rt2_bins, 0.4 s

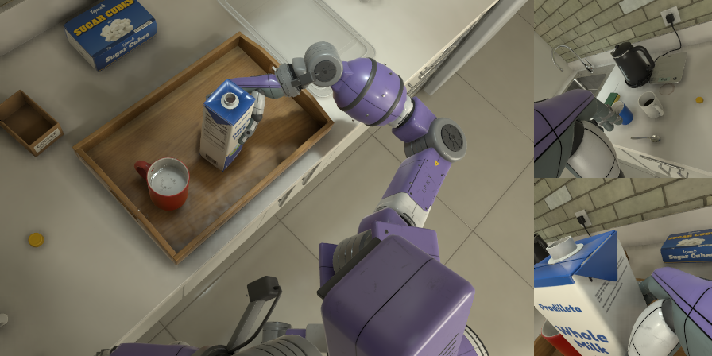R 329 -459 1020, 38 71 -59, 87 -50 -5, 62, tips 15 9 125, 20 86 125, 4 86 125, -12 85 122. L 420 -23 1268, 0 0 -100, -100 0 0, 96, tips 15 12 123, 21 -106 124, 4 -106 125, -13 -107 122. Camera 390 -21 1868, -16 -37 -92, -99 -1 17

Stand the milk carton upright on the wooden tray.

0 128 128 128 128 128 128 81 129 112 130 128 139 128 127 136 129 128 132 128 128 128 128 128 128 128 0 128 128 128 128 128 128 128 128 128 128 128 128
